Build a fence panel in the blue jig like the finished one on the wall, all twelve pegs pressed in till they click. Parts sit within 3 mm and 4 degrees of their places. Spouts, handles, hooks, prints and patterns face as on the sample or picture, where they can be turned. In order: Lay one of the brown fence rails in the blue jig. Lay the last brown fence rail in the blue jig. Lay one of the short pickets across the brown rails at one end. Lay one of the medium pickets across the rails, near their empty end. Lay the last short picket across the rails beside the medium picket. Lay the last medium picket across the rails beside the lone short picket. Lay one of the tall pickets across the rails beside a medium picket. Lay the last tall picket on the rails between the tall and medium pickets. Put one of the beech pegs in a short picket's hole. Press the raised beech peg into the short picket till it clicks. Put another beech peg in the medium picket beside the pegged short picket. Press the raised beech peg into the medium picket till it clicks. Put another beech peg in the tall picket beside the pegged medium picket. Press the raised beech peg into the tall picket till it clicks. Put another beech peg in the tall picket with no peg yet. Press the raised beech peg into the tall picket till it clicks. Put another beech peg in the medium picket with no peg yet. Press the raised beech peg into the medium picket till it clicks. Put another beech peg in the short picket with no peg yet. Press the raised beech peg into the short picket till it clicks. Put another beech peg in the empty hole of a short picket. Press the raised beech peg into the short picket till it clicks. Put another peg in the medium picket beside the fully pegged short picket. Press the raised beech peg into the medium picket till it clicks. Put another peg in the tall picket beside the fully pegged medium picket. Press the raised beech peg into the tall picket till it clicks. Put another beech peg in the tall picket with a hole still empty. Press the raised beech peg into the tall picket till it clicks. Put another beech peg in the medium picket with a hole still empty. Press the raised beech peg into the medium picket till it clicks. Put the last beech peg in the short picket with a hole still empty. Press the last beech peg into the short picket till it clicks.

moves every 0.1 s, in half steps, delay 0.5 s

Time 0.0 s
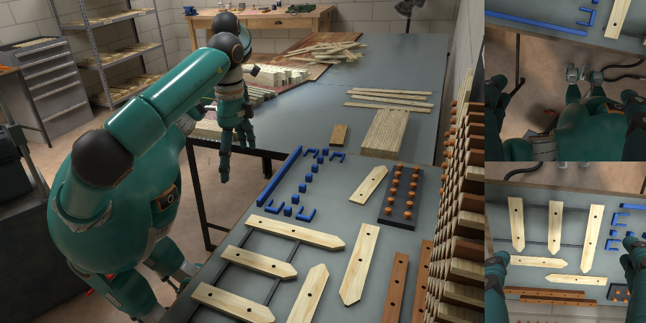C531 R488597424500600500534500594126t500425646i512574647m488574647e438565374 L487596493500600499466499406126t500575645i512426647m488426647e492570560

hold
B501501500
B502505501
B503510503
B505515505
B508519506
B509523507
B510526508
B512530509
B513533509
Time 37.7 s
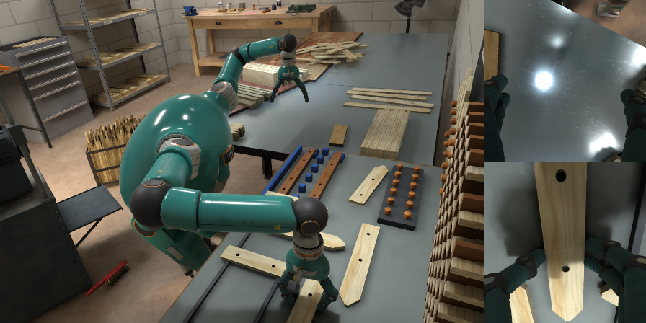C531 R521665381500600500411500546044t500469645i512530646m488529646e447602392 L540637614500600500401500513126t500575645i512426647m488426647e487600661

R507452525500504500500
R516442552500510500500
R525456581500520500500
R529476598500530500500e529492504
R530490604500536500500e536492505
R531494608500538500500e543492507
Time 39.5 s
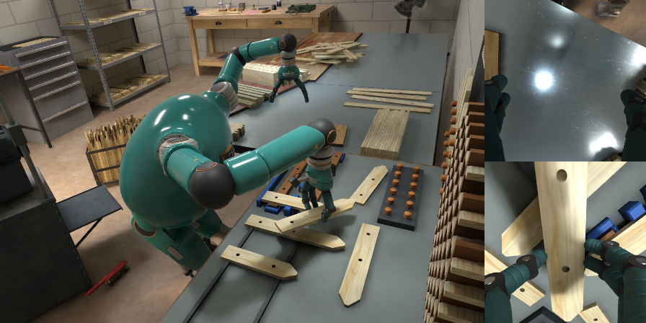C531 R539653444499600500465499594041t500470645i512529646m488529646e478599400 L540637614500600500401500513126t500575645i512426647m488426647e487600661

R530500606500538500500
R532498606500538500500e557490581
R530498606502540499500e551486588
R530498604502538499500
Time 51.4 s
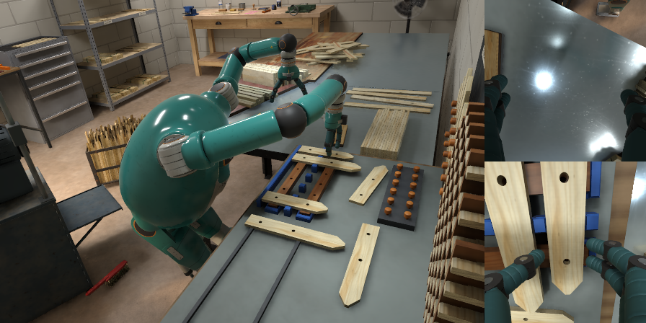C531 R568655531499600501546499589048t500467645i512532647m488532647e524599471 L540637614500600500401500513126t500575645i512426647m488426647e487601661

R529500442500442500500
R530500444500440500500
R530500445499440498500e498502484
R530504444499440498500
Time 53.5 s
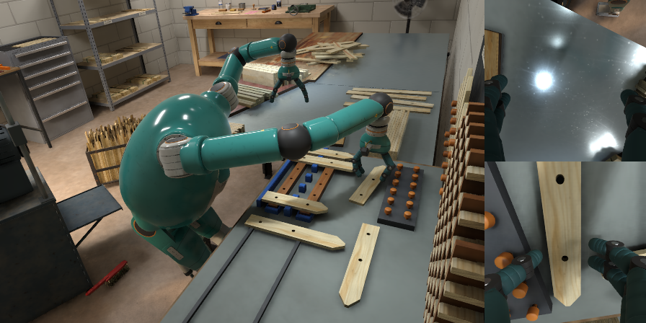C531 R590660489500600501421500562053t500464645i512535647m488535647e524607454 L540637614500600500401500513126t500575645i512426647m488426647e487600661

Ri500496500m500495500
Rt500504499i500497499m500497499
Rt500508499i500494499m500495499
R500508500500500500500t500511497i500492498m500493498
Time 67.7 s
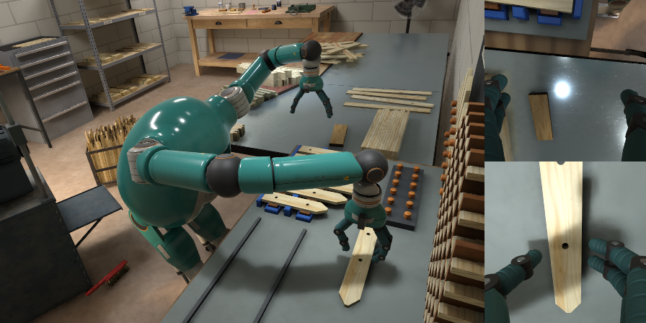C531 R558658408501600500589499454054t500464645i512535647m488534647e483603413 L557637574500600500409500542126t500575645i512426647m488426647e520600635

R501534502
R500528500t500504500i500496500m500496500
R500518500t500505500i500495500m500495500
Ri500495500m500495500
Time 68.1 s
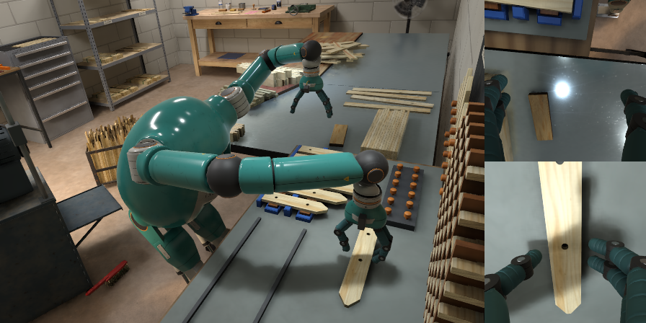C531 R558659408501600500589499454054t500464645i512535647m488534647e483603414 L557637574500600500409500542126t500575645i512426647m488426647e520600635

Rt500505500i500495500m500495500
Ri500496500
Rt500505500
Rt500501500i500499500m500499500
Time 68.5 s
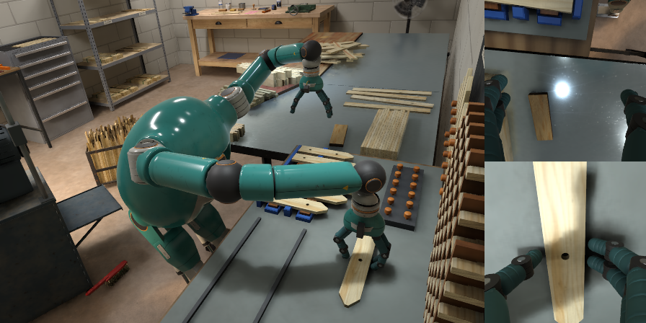C531 R558665408501600500589499453051t500465645i512534647m488533647e483606412 L557637574500600500409500542126t500575645i512426647m488426647e520600635

Rt500505499i500497499m500497499
Rt500508499i500494499m500494499
R502504499t500511498i500493498m500493498
R502492499e501490502
R501476504500498500500i500493499m500493499e500482506
R500454523500490500500t500510498e499470509
R498444550499480498500
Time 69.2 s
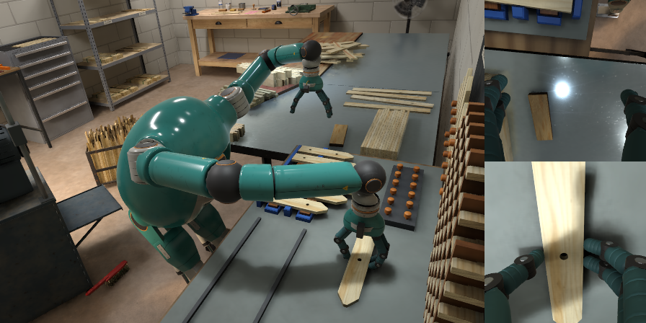C531 R558665409501600500589499453044t500467645i512528646m488528646e483606412 L557637574500600500409500542126t500575645i512426647m488426647e520600635

R498452578499466498500i500492498m500492498
R498474600500452500500
R499490610501444502500
R498496612500442500500
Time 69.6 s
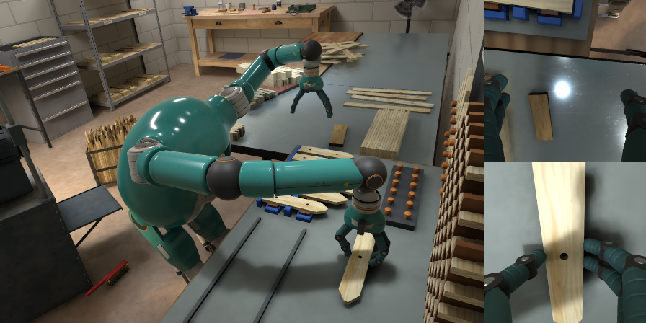C531 R558662409501600500589499455042t500469645i512528646m488528646e483604413 L557637574500600500409500542126t500575645i512426647m488426647e520600635

R497500608500442500500e522490530
R498500610500442500500e524492536
R498500612500442500500e528498540
R498500610501444502500e528500545
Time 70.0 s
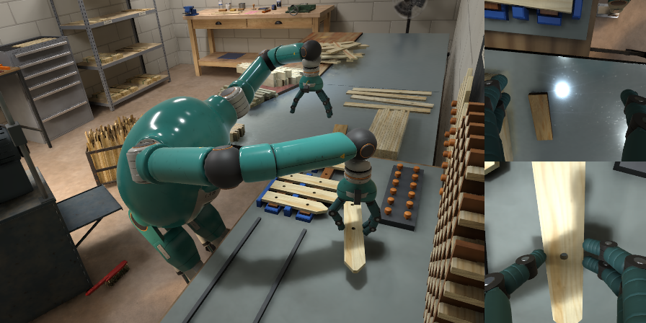C531 R558653428502600500598498483041t500469645i512528646m488527646e482598415 L557637574500600500409500542126t500575645i512426647m488426647e520600635

R499500608501444502500e531500552
R499500610502442499500e530500555
R498500610502442499500e529502559
R497500608501444502500e528504566
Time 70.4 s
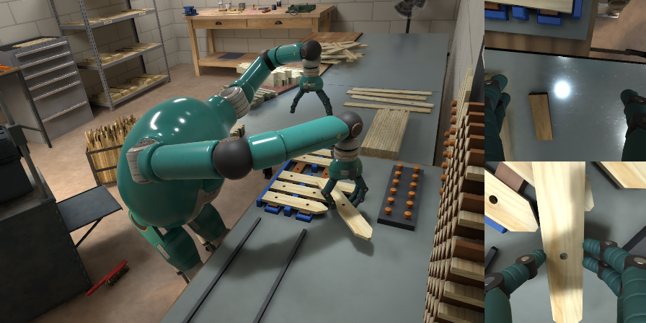C531 R557653452502600500596498527041t500469645i512527646m488527646e487596421 L557637574500600500409500542126t500575645i512426647m488426647e520600635

R499502608500450500500e528504573
R500502599500458500500
R499506575502474499500
R498508546502490499500
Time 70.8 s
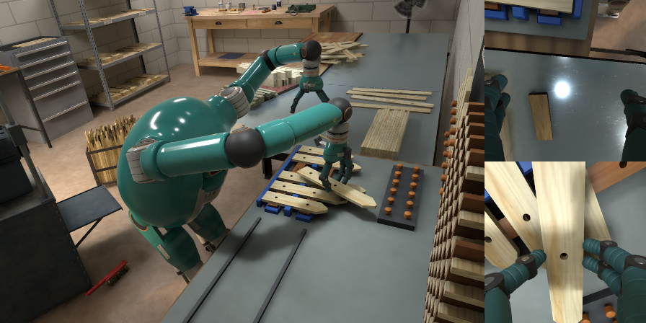C531 R557653476501600500576499565041t500469645i512527646m488527646e493596432 L557637574500600500409500542126t500575645i512426647m488426647e520600635

R499506520
R500502506500500500500
hold
hold
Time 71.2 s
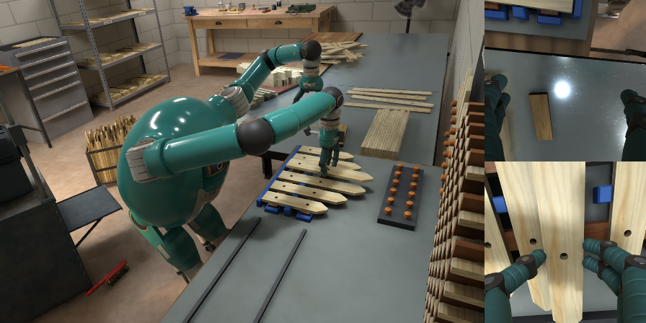C531 R556654498500600500548500588041t500469645i512527646m488527646e499597448 L557637574500600500409500542126t500575645i512426647m488426647e520600635

hold
hold
R502498499
hold
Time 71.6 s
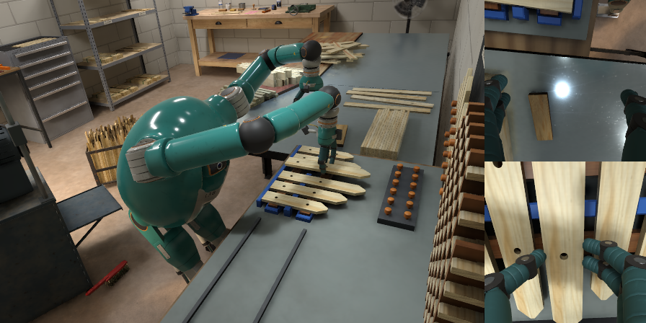C531 R556655503500600501546499589041t500469645i512527646m488527646e500598452 L557637574500600500409500542126t500575645i512426647m488426647e520600635

R501500502
hold
R500500500
hold
R500504500
R498514501
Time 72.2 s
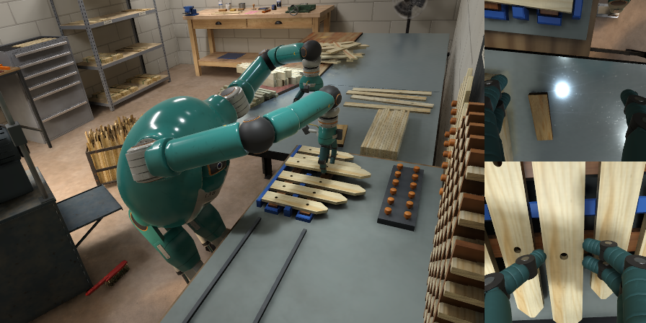C531 R556655502500600501546499589041t500469645i512527646m488527646e500598452 L557637574500600500409500542126t500575645i512426647m488426647e520600635

R498522501
R500520500
R500514500
hold
R500502500
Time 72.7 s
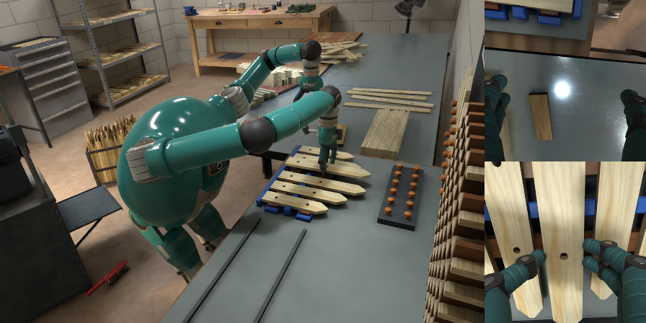C531 R556655503500600501546499589041t500469645i512527646m488527646e501599452 L557637574500600500409500542126t500575645i512426647m488426647e520600635

hold
hold
R499498498t500505499i500496499m500496499
Rt500499500i500499500m500499500 Lt500496500i500504500m500504500
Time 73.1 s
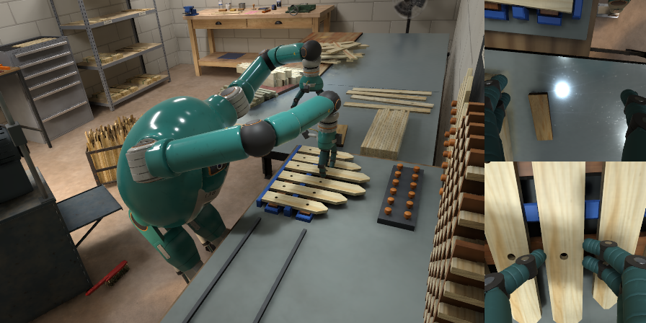C531 R556659503500600501546499589041t500469645i512527646m488527646e501601452 L557637574500600500409500542126t500575645i512426647m488426647e520600635

R500496500t500498500i500501500m500502500 L504500494t500488500i500512500m500512500
R500494500t500497500i500503500m500503500 L512502487t500488500i500512500m500512500
R500484500 L522504474t500490500i500511500m500511500
R499468498t500499500i500503500m500503500 L531504462t500493500i500511500m500511500
R496444495t500501500i500502500e492468501 L539506451t500494500i500511500m500511500
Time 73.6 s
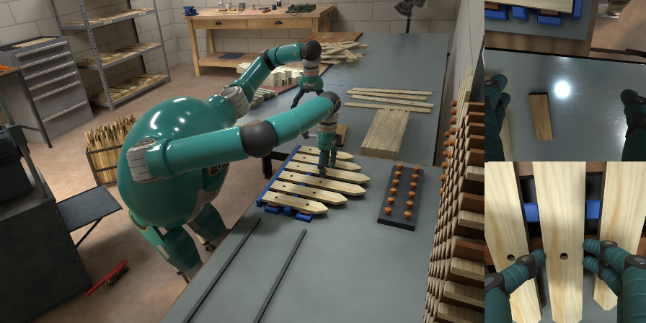C531 R556659503500600501546499589042t500469645i512528646m488528646e501601452 L557637574500600500409500542126t500575645i512426647m488426647e520600635

R489424489e485454495 L545506444499502498500t500494500i500511500m500511500
R471418470m500501500 L547506443t500494500i500511500m500511500
R451428450 L545506444t500493500i500511500m500511500
R436448435 L546506442499502496500t500492500i500511500m500511500
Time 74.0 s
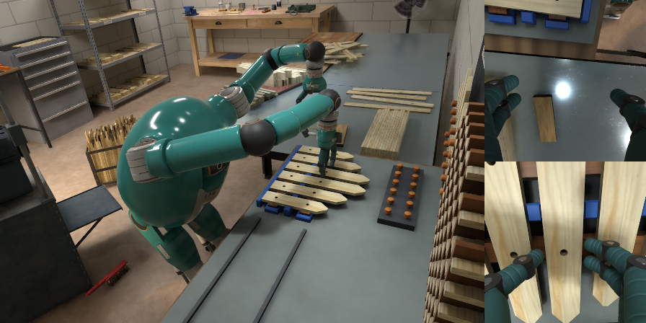C531 R556657503500600501546499589047t500466645i512530647m488530646e501600452 L560637570500600500409500542104t500562646i512440647m488440647e524599633

R428474425e453476407 L546504442t500491500i500512500m500512500
R423490423e443482402 L547506443t500491500i500512500m500512500
R423498423 L547506443499502498500t500491500i500512500m500512500
R422500421 L549506443t500491500i500512500m500512500
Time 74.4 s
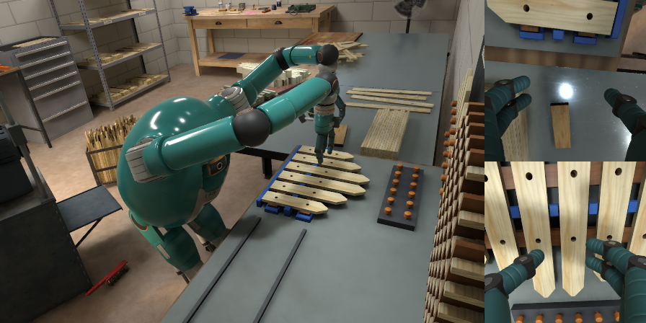C531 R552641498501600501546499589048t500467645i512532647m488532646e498592449 L570639558500600500410500543084t500554646i512453647m488453647e535597624

R424500420 L547506443499500496500t500489500i500512500m500512500e532494443
R422500419 L547506443499500496500t500488500i500506500m500506500
R420500420e418500431 L547504443499502496500t500487500i500505500m500505500
R423500423e412500438 L547506443t500487499
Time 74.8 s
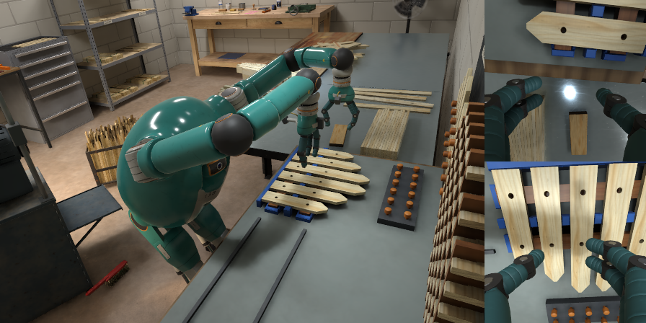C531 R536635482501600501546499589048t500467645i512532647m488532646e487586429 L580640545501600499410501544060t500544646i512467647m488467647e545596612

R425498422e409508443 L545506444499502498500t500491497i500509497m500509497
R422500421499500503500e403510448 L547506443t500496500i500501500m500501500
R423500423 L547506443499502496500t500498500i500499500m500499500
R422500421 L547508443
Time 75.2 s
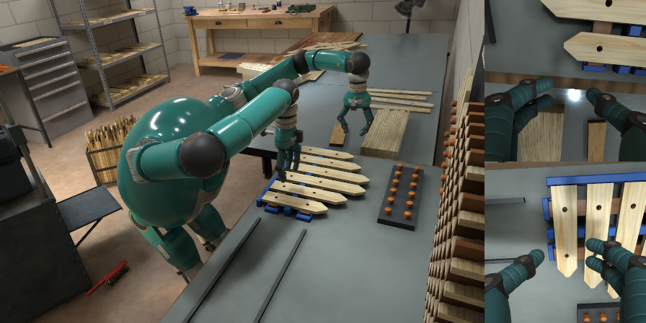C531 R518635464501600501546499589048t500467645i512532647m488532646e471587410 L590641533503600498411503545036t500531646i512478647m488478647e552595599

R422500421 L547510443
R422500421 L547514443500502496500
R423500423498500501500 L544520447
R423500423 L537526456
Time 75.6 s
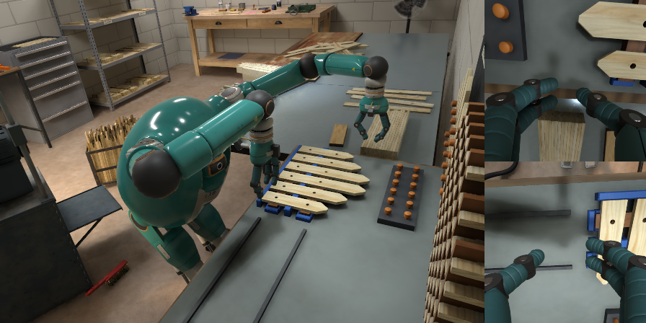C531 R501635447501600500546499589048t500467645i512532647m488532646e451588397 L601643520503600498411504546021t500521645i512483646m488483646e558596585

R424500420 L526530468
R424498420 L517528483
R425500422 L508520493
R426502424 L501510497
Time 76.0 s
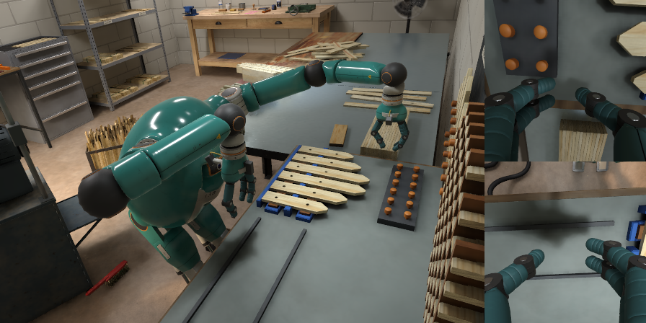C531 R484635430501600500546499589048t500467645i512532647m488532646e426592390 L611646508505600498412505547023t500521645i512481647m488481647e560598568

R428504429e422518532
R444506444
R467508465
R485506484
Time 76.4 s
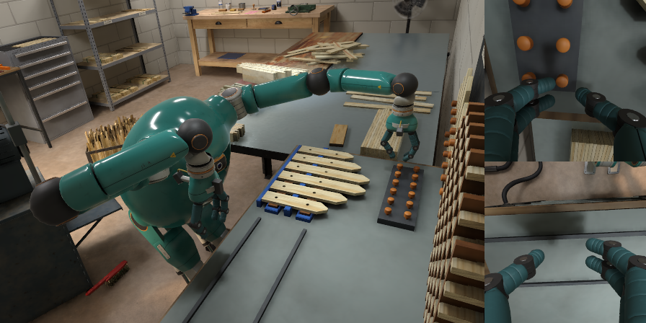C531 R467635412501600500546500589048t500467645i512532647m488532646e400596392 L616652502505600498412505547023t500520645i512481647m488481647e561602556

hold
hold
hold
R500500500
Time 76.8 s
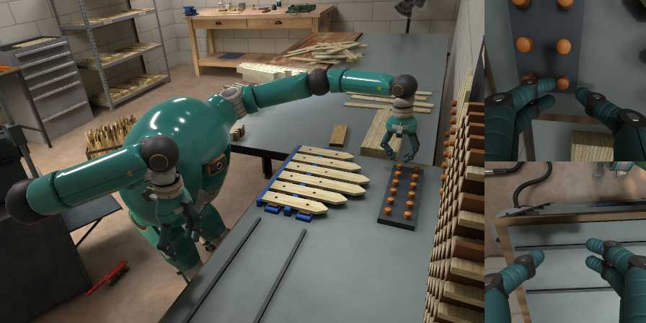C531 R454636399501600500546499589048t500467645i512532647m488532646e382599399 L616653502505600498412506547023t500520645i512481647m488481647e561603556

L500502500
L502514499
L503526497t500496500i500504500m500504500
L503530497i500505500m500505500
L501526497t500496500i500505500m500505500
L499516498498500501500t500496500i500505500m500505500
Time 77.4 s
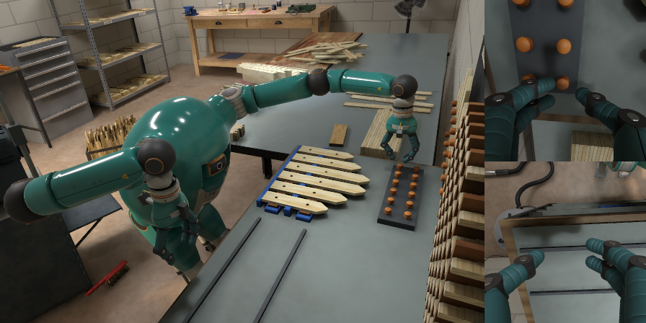C531 R453637398500600500546500589048t500467645i512532647m488532646e381600400 L616653502505600498412506547023t500520645i512481647m488481647e561603556

Lt500496500i500505500m500505500
Lt500496500i500505500m500505500
L500500500t500498499i500501499m500502499
Lt500494497i500504498m500505498
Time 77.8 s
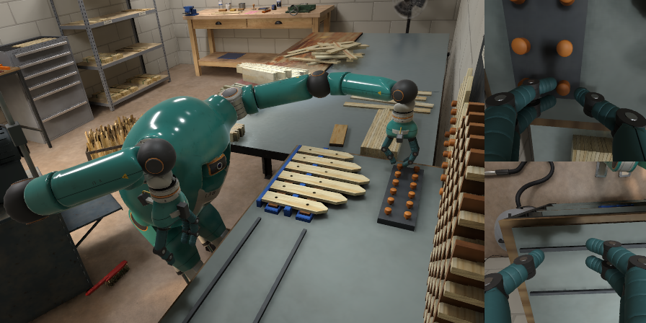C531 R453637398500600500546500589048t500467645i512532647m488532646e381600400 L616657501505600498412506547018t500518645i512483647m488483647e561605556

Lt500489495i500507496m500508496
L500498500t500488495i500509496m500509496
L500486500m500510496
L496472501i500508497
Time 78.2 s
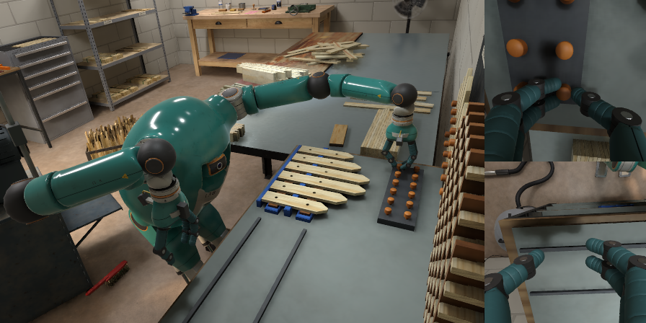C531 R452637398500600500546500589048t500467645i512532647m488532646e381600400 L616659501505600497412506547010t500515646i512488647m488487647e561606556

L483458511
L467452521
L441460536
L419476551e492474602
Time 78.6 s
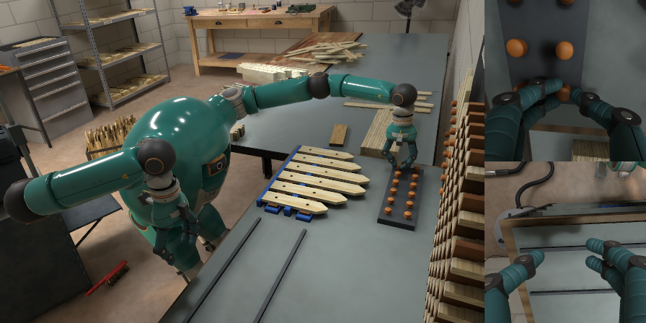C531 R453637398500600500546500589048t500467645i512532647m488532646e381600400 L616659501505600497412506547007t500513645i512489646m488488646e561606556

L408490557501498502500e485478605
L405498558e480484598
L406500558
L406500556
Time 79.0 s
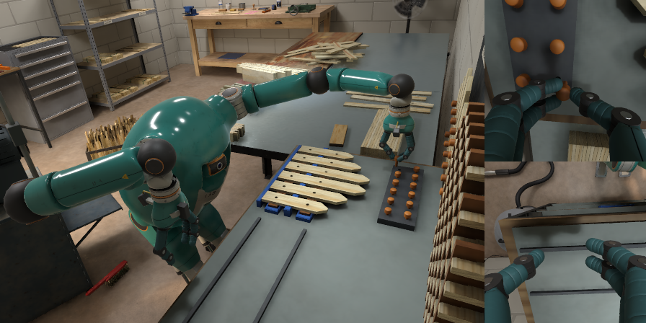C531 R453637398500600500546500589048t500467645i512532647m488532646e381600400 L613651503505600497412506547007t500513645i512489646m488488646e561602561

L408502555
L406502558
L408502555
L408502555500500504500
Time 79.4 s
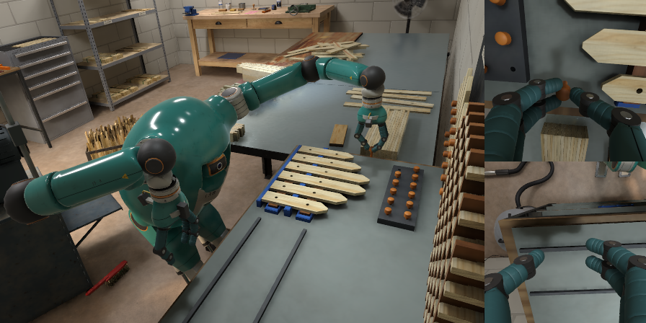C531 R452637398500600500546500589048t500467645i512532647m488532646e381600400 L594648515506600497412507546007t500513645i512489646m488488646e558597583

L409504554
L417506551
L438508539
L460508524
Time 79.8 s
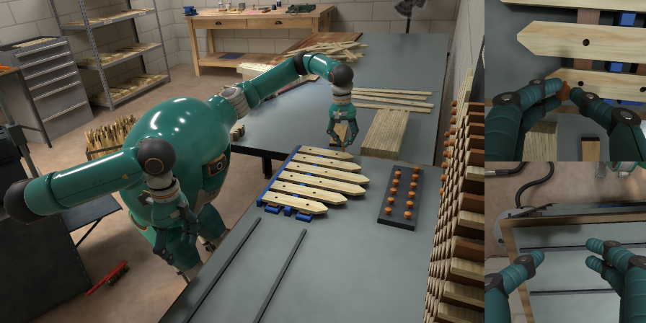C531 R453637398500600500546500589048t500467645i512532647m488532646e381600400 L574647527506600497412507546007t500513645i512489646m488488646e552596601

L482504509
hold
hold
L505508502498500501500
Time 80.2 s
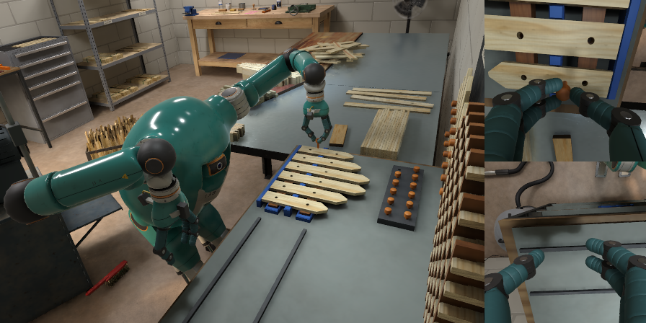C531 R452637398500600500546500589048t500467645i512532647m488532646e381600400 L554648539506600497412506546007t500513645i512489646m488488646e543596615

L510518505
L508524503499500503500
L501528502
L498526501
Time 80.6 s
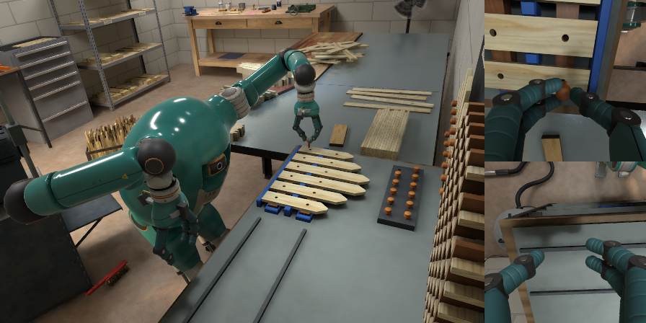C531 R452637398500600500546500589048t500467645i512532647m488532646e381600400 L549649542505600497412506546007t500513645i512489646m488488646e540596618

L498522501t500492496i500505498m500507497
L500518500t500497499i500502500m500502499
Lt500501500i500499500m500499500
Lt500502500i500498500m500498500
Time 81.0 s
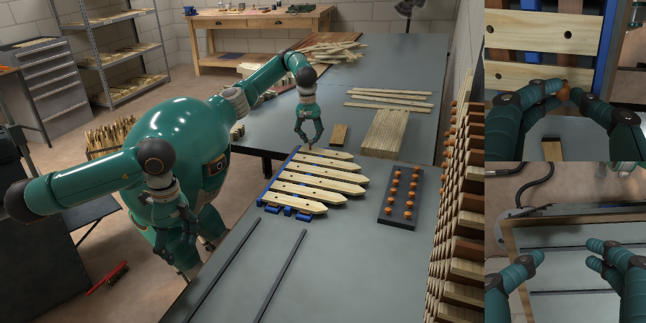C531 R452637398500600500546500589048t500467645i512532647m488532646e381600400 L550652543504600496411505546007t500513645i512489646m488488646e540597619

Lt500503500i500496500m500497500
Lt500504500i500496500m500496500
Lt500505500i500494500m500494500
Lt500504501
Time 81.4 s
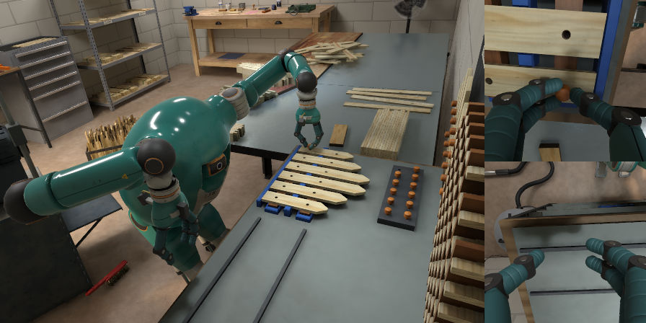C531 R452637398500600500546500589048t500467645i512532647m488532646e381600400 L550656543504600496411505546007t500513644i512489646m488488646e540598619

L500498500i500497501
L500484500501500502500
L504468499504500505500
L514466492508500510500e518488474
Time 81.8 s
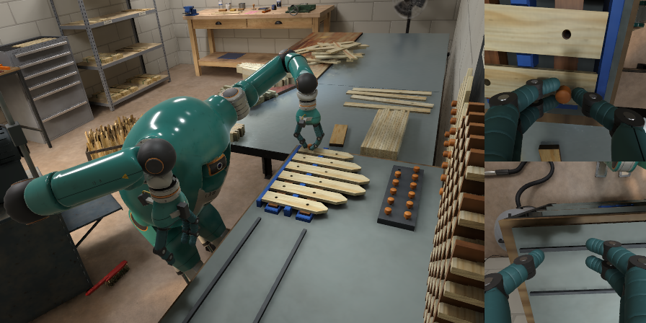C531 R453637398500600500546500589048t500467645i512532647m488532646e381600400 L550657543504600496411505546014t500517645i512485646m488485646e540598619

L524472484509500513500
L524488484509502512500
L520506490507500508500
L511520496504500505500
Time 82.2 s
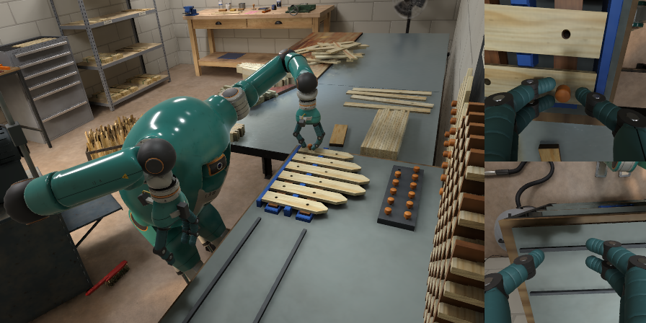C531 R453637398500600500546500589048t500467645i512532647m488532646e381600400 L550656543503600496411504546023t500521645i512481647m488480646e540598619

L503530497
L500536500
L501544502
L503534501
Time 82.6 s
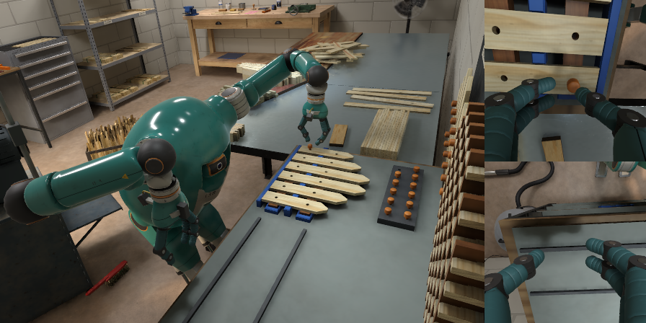C531 R453637398500600500546500589048t500467645i512532647m488532646e381600400 L554650540495600502412494547023t500521646i512481647m488480646e545596613

L503530501
Lt500505504
Lt500507505
Lt500509506
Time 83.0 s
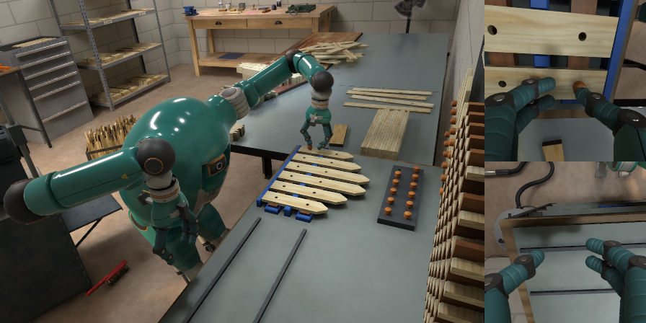C531 R452637398500600500546500589048t500467645i512532647m488532646e381600400 L555655540492600504412491547022t500520645i512481647m488480646e546597611

L501524504t500511506
L501514504t500512507
L503500501t500513506
L515486490t500514506
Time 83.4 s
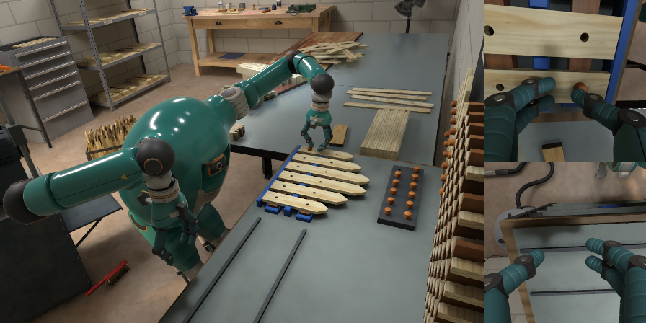C531 R452637398500600500546500589048t500467645i512532647m488532646e381600400 L555656539492600504412491547017t500515642i512481647m488480646e547598610

L533472474499500496500
L554470451498500494500t500500499e524486452
L570482437497500493500t500494497
L576492430497500493500t500493497
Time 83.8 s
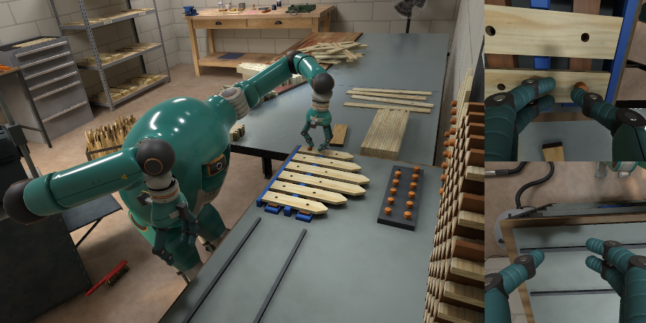C531 R452637397500600500546500589048t500467645i512532647m488532646e381600400 L555656539492600504412491547018t500515644i512481647m488480646e547598610

L576498430497500493500
L574500431495500493500t500498499
L576500430495500493500
L578500429497500493500e518500418
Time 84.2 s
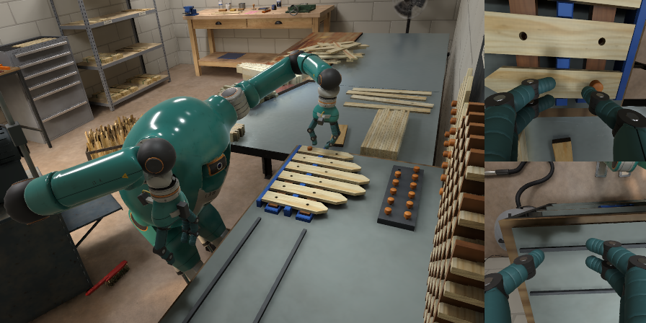C531 R452637398500600500546500589048t500467645i512532647m488532646e381600400 L562651534493600503412492546030t500528649i512481647m488480646e550596604

L576500430497500493500
L578500429496502491500
L577502432496502491500
L574504435497500493500
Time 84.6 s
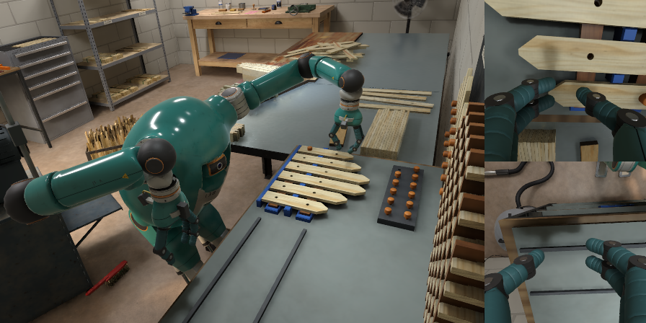C531 R453637398500600500546500589048t500467645i512532647m488532646e381600400 L579650518497600501411497546024t500521646i512481647m488480646e557597588

L567510440498500494500
L545524461
L523534481t500495500i500505500m500503501
L509534495t500494500m500504501
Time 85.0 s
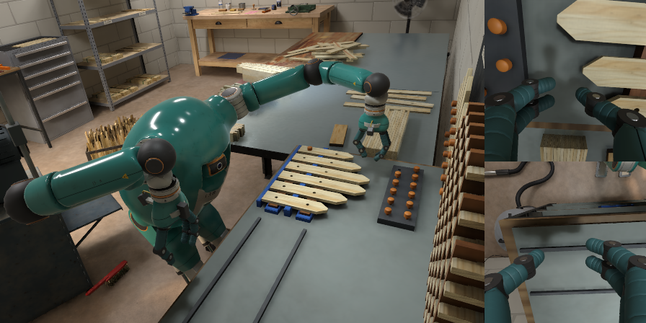C531 R452637398500600500546500589048t500467645i512532647m488532646e381600400 L596650503502600499412502547023t500521646i512481647m488480646e560599569

L502528499i500506500m500504500
L501516502t500494500i500506500m500506500
L500508500t500495500i500505500m500506500
hold
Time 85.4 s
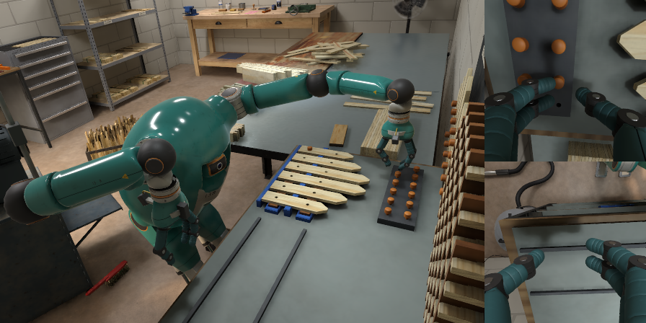C531 R453637397500600500546500589048t500467645i512532647m488532646e381600400 L609653491504600498412505547023t500521646i512481647m488480646e560603550

Lt500496498i500503498m500503498
Lt500492496i500505498m500507497
Lt500488494i500507496m500509495
L500498500t500488494i500507497m500511495
